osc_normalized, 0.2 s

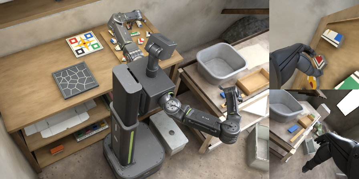R 520 -269 114, 0 0 -100, 100 0 0, 81, tips 13 -10 103, 18 89 104, 3 90 105, -11 90 102, -24 88 86. L 342 737 35, -25 8 -96, -32 -95 1, 53, tips 13 -5 105, 20 -70 105, 5 -71 105, -9 -33 56, -18 -33 50. Base. Camera -559 -744 1492, 34 49 -80, 87 -50 6

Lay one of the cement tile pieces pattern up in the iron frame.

[0.000, 0.000, 0.000, 0.000, 0.000, 0.000, -1.00, 0.000, 0.000, 0.000, 0.000, 0.000, 0.000, 0.000, 0.000, 0.000, 0.000, 0.000, 0.000, 0.000, 0.000, 0.000, 0.002, 0.000, -0.045, 0.006, 0.000, -0.005, -0.14, 0.000, -0.009, 0.000, 0.000, 0.017, 0.000, 0.000, 0.017, 0.000, 0.000, 0.000, 0.000, 0.000, 0.000, 0.000, 0.000, 0.000, 0.000]
